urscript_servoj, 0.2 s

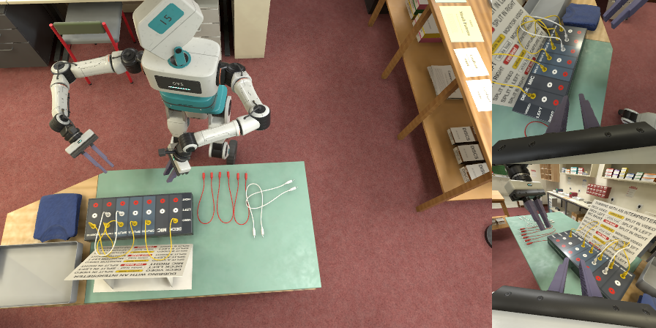R joints 82 73 -72 99 -53 50 -43, 553 -229 198, 46 74 -48, 85 -53 0, 26. L joints 112 31 -98 93 -75 63 7, 543 28 174, 29 -40 -87, -82 -58 0, 26. Torso joints 355. Base. Camera 962 401 1507, -37 -3 -93, -15 99 2
servoj([1.4252, 1.2713, -1.2587, 1.7291, -0.9248, 0.8707, -0.7588]) # right
rq_move(203) # right
servoj([1.9526, 0.5392, -1.7130, 1.6168, -1.3015, 1.1013, 0.1216]) # left
rq_move(204) # left
set_torso([0.355])
set_base([0.000, 0.000, 0.0000])

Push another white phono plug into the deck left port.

servoj([1.9286, 0.5166, -1.6928, 1.4747, -1.2142, 1.2512, -0.1383]) # left
set_base([0.000, 0.000, 0.0001])
